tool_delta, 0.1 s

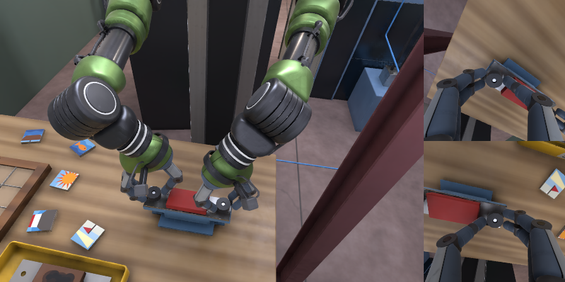R -102 480 304, -1 100 0, -99 -1 -15, 28, tips 0 -22 145, 12 23 147, -12 22 146. L 41 481 279, 1 100 1, -94 1 -35, 29, tips 0 23 145, 12 -23 147, -12 -23 147. Base. Camera 558, 3 73 68, 100 -4 0

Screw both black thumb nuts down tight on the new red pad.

R499500501500500443501t500500500i500499500m500500500 L500501501499500444501t500500500i500500500m500500500 B500500500
